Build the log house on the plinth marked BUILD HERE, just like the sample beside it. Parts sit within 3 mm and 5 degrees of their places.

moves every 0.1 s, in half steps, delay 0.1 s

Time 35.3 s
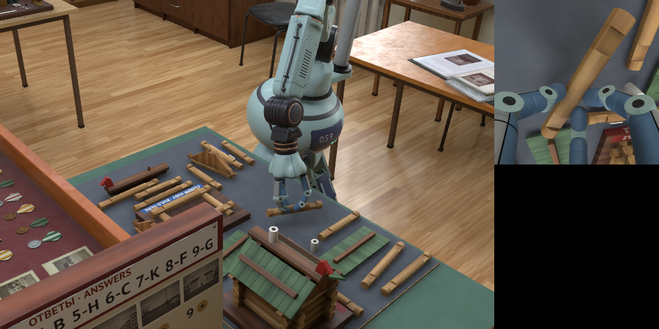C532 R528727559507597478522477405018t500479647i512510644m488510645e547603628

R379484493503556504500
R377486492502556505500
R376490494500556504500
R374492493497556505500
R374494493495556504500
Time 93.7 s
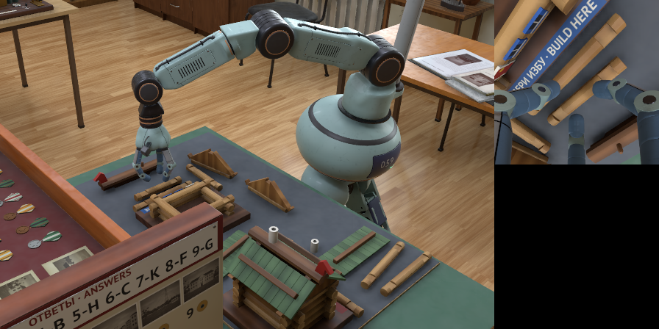C532 R445728594507600494424509565039t500472647i524514646m476514646e519637624

R489538533501528498500
R497524514501512498500
R500508504500504500500
R500500500
hold
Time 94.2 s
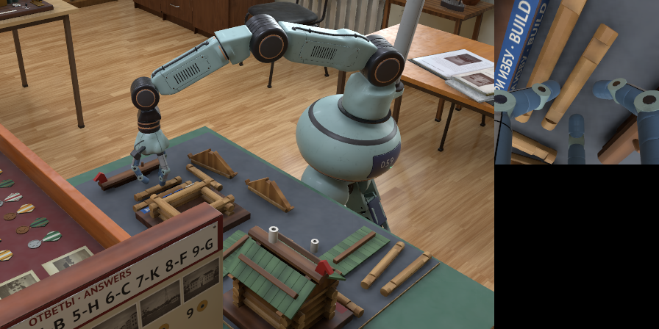C532 R444733598507599493434510575039t500472647i524514646m476514646e517640626

hold
R498510499
R500518500501500498500
R500522500
R500522500
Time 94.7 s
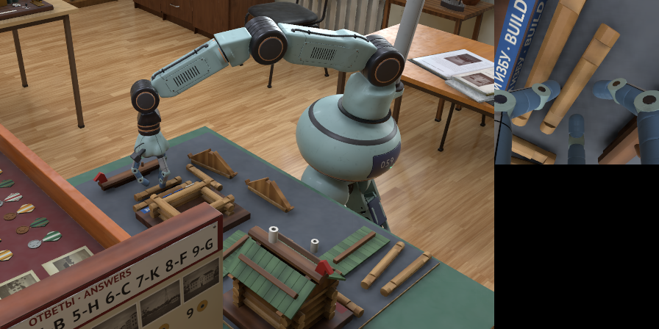C532 R444736598508599493434510575039t500472647i524514646m476514646e516642626

R500520500
R500514500
R500508500
hold
hold
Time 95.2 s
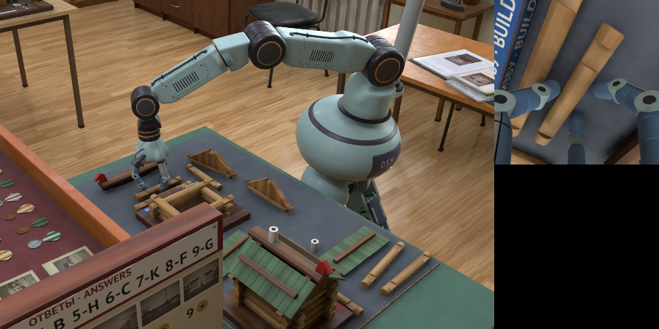C532 R444740598508599493434510574039t500472647i524514646m476514646e516644626

Rt500505500i497498500m504498500
Ri496498500
Rt500505500m504498500
Rt500505500i496498500m504498500
Rt500501500i500499500m501500500
Rt500504498i496497498m505497498
